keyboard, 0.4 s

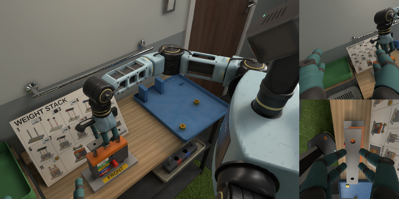R -135 634 505, 0 100 0, -65 0 76, 25, tips 18 -13 130, 19 29 131, -19 29 131, -19 -13 130. L -195 455 207, -51 7 86, 83 32 47, 112, tips 19 66 131, 19 -66 131, -19 -66 131, -19 66 131. Base. Camera 871, 2 66 75, 100 -3 0

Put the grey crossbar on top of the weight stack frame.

R> d1 w2 q1 x15
